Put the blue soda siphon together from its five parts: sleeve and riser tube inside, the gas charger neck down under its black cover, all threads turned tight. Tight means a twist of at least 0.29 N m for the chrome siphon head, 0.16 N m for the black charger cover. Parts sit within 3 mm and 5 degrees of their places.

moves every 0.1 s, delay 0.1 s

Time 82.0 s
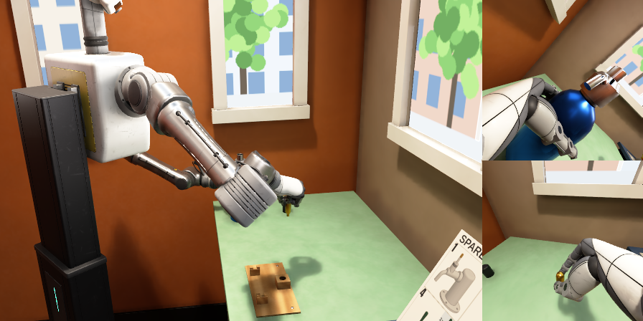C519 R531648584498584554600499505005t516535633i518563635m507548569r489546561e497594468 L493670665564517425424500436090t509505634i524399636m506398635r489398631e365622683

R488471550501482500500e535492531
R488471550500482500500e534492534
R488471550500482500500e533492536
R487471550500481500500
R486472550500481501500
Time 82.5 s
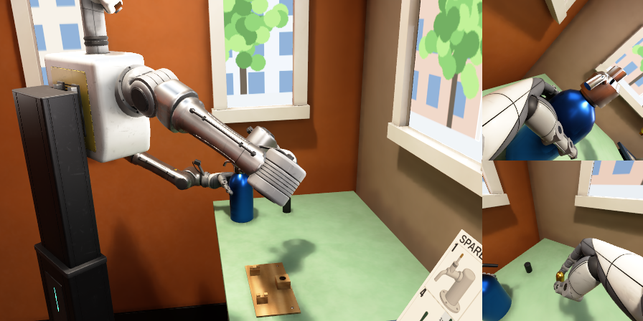C519 R525634610482584551593499536005t516535633i518563635m507548569r489546561e514591484 L493670665564517425424500436090t509505634i524399636m506398635r489398631e365622683

R485473551500482501500
R485473551500482500500
R484473551501482500500e526486548
R482473551501482500500
R481475550500482500500
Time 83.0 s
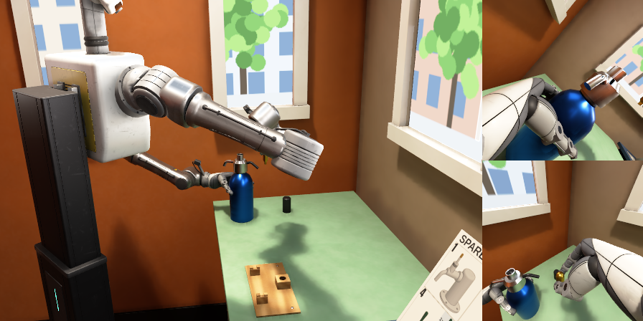C519 R515620638465584541575499566005t516535633i518563635m507548569r489546561e531584513 L493670665564517425424500436090t509505634i524399636m506398635r489398631e365622683

R476477550500482500500
R472481548500483500500
R468489543500487500500
R466499535500492500500e499507544 L498501499
R471508525e495514532
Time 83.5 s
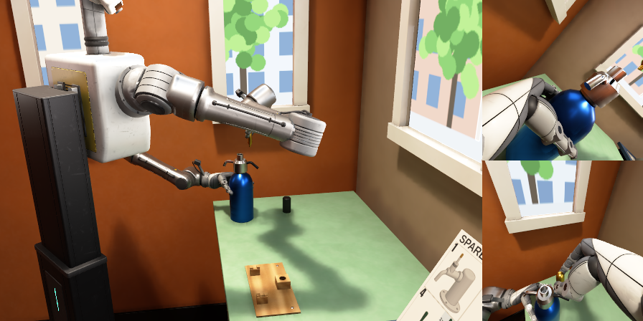C519 R500613660456584530555500583005t516535633i518563635m507548569r489546561e535581539 L493670665564517425424500436090t509505634i524399636m506398635r489398631e365622683

R480513515501499500500
R490514507
R496513502
R498508500
R499503499
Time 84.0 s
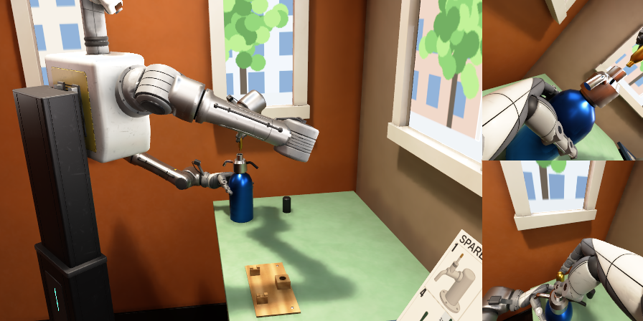C519 R494619664455584530554499584005t516535633i518563635m507548569r489546561e532587544 L493670665564517425424500436090t509505634i524399636m506398635r489398631e364622683

hold
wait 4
R500500499t503509498i501490497m500501499r500501500
Rt503509498
Rt503509498m500500499
Rt503510498 Lt504468503i499524500
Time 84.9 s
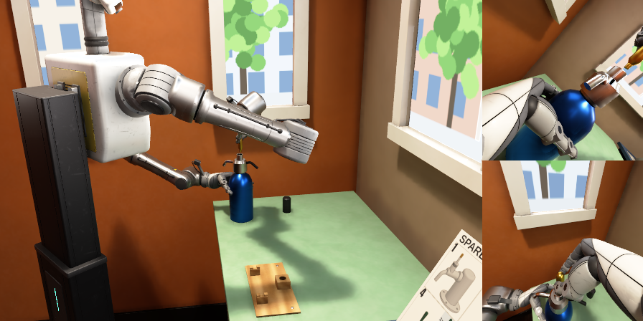C519 R494620664455584530554499584005t516534634i517563635m507549568r489547560e532588543 L493670665564517425424500436090t509505634i524399636m506398635r489398631e364622683

Rt503510497
R499500500500500501500t503510497 Lt504468503
R499501500502500503500t503510497 Lt504468503
R499503500503500504500t503510498 Lt504468503
R498504500504500504500t503510498 Lt504468503
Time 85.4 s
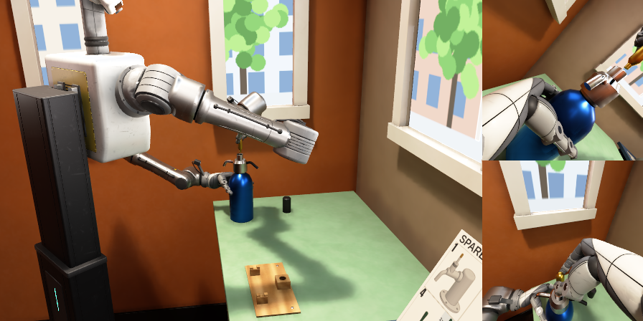C519 R494620664453583531554499584005t516534634i517563635m507549567r489547560e531589542 L493670665564517425424500436090t509505634i525399636m506398635r489398631e364622683

R498504500503500504500t503510498 Lt503468503
R498504499t503510497 Lt503468503
R498504500501500501500t503510497 Lt503468503m500511500
R499505500t503510497 Lt503468503
R499505499t503510497 Lt503468503
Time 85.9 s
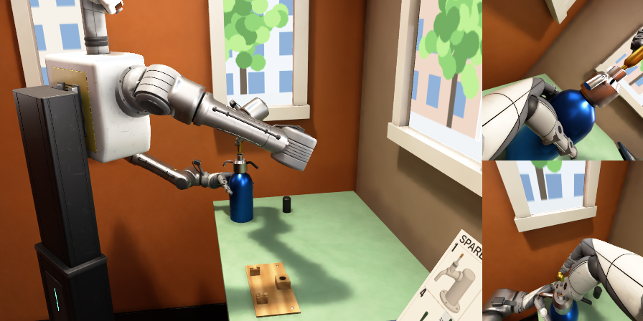C519 R493622665449579534554499584005t516534634i517563635m507549567r489547560e530593541 L493670665564517425424500436090t509505634i525399636m506398636r489397631e364622683

R499505499t503510497 Lt503468503m500511499
R499505499t503510497 Lt503468503
R500505500t503510497 Lt503468503
R500504500t503510498 Lt503468503
R499504499t503510498 Lt503468503
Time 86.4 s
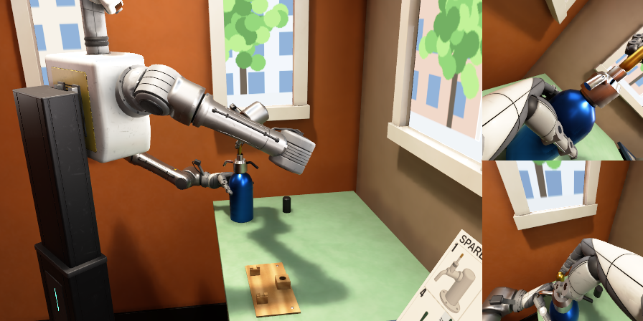C519 R494625665449579534555499584005t516534634i517563635m507549567r489547560e529594540 L493670665564517425424500436090t509505634i525399636m506398636r489397631e364622683

R499504499t503510498 Lt503468503
R499505499t503510497 L499502499t503468503
R499504500t504510497 Lt503468503
Rt504510497 Lt504468503
Rt503510497 Lt504468503
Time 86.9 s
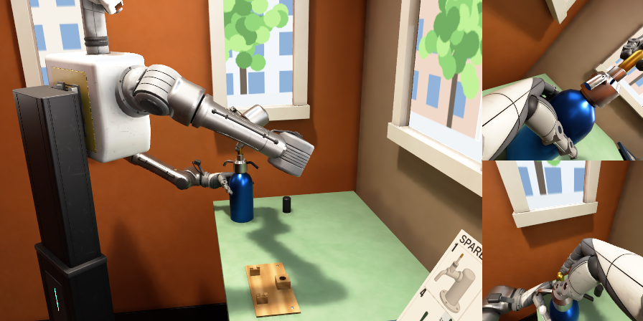C519 R494628665449579534554499584005t516535634i517563635m507549567r489547560e528596540 L493670665564517425424500436090t509505634i525399636m507398636r489397631e365622683

R499501499t503510497 Lt504468503
Rt503510497 Lt504468503
Rt502506498i501494498 L498501499t504468503
Rt500501500i500499500 Lt504468503
Rt500499500i500501500 Lt504468503
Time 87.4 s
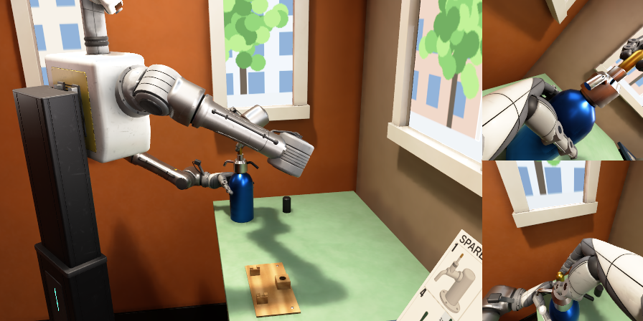C519 R494628665449579534555499584005t516534634i517563635m507549567r489547560e528596540 L493670665563517425424500436090t509505634i525399636m507398636r489397631e365622683

hold
Rt500499500i500501500
Ri500501500
Rt499496500i499504500
Rt499493500i499509500m500500502r500498504
